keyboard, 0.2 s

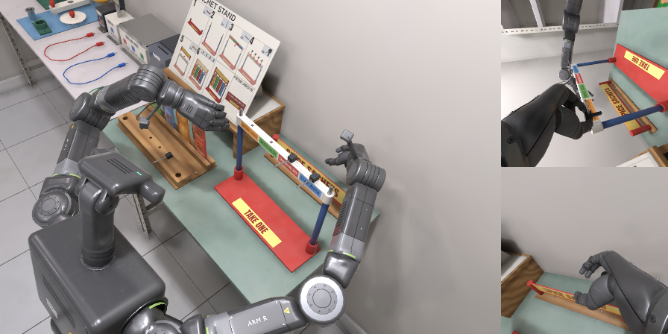R 285 800 750, -46 71 54, 76 1 65, 36, tips 15 21 124, 24 72 125, 7 72 125, -10 40 66, -22 39 59. L -39 704 774, 67 58 47, -59 3 81, 5, tips 15 -32 124, 16 -59 126, 6 -45 63, -10 -42 56, -22 -42 51. Base. Camera 1003, 4 75 66, 100 -5 0

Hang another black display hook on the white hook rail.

R> s1 L> d40 r20 s25 q1 x5
